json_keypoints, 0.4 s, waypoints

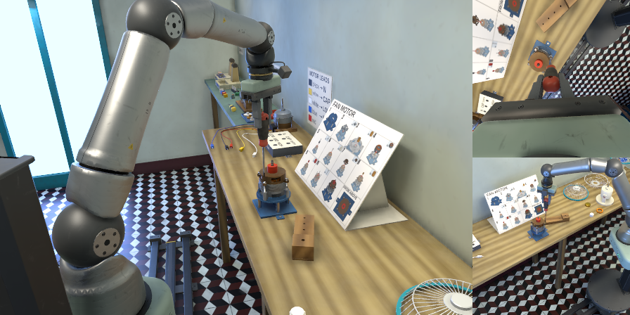R 563 -205 296, 0 0 -100, -86 50 0, 29. Base. Camera -439 -409 610, 89 25 -38, 25 -97 -7
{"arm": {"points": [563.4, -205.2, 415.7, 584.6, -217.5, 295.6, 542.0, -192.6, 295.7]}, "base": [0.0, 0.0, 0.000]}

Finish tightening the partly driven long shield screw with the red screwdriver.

{"arm": {"points": [565.2, -207.1, 415.7, 585.1, -200.4, 295.8, 546.3, -212.6, 295.6]}, "base": [0.1, 0.0, 0.000]}
